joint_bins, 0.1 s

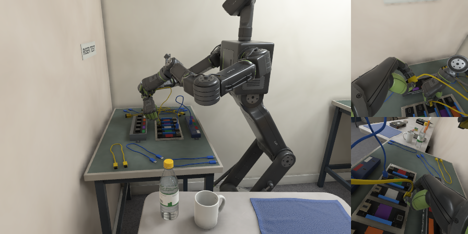R joints 52 26 -57 70 93 -81 -47, 461 -85 51, -34 1 -94, 10 99 -3, 0, tips 17 39 123, 17 58 125, 7 45 63, -10 43 56, -22 41 51. L joints 75 36 -76 115 -138 65 -82, 506 2 243, 9 -55 -83, -100 -8 -5, 12, tips 15 -32 124, 24 -59 125, 6 -59 125, -11 -43 56, -22 -42 51. Torso joints 457. Base. Camera 500 1186 553, -10 -93 -35, -99 11 -1

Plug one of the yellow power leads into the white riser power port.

127 128 128 128 128 128 127 0 128 128 128 128 128 128 128 128 128 128 128 128 128 128 128 128 128 128 128 128 128 128 0 128 128 128 128 128 128 128 128 128 128 128 128 128 128 128 128 128 128 128
